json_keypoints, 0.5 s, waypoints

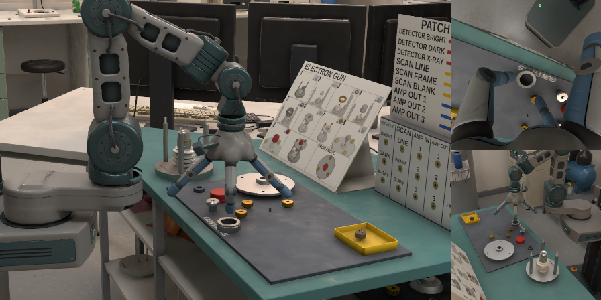R 466 -27 78, 0 0 -100, 14 99 0, 59, tips 0 -39 157, 125 0 137, 0 39 158, -124 0 138. Base. Camera 217 -1446 625, 16 94 -29, 99 -16 2
{"arm": {"points": [465.9, -26.9, 198.2, 460.0, -65.8, 78.1, 471.3, 12.6, 78.3], "thumb": [0.0, -38.9, 157.3], "index": [124.5, 0.0, 137.5], "middle": [0.0, 39.4, 157.8], "ring": [-123.8, 0.0, 138.3]}, "base": [0.0, 0.0, 0.000]}

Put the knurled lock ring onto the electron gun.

{"arm": {"points": [465.2, -25.5, 146.6, 459.4, -65.1, 26.7, 470.9, 13.5, 26.5], "thumb": [0.0, -38.9, 157.7], "index": [123.9, 0.0, 137.2], "middle": [0.0, 39.3, 157.9], "ring": [-123.6, 0.0, 138.2]}}
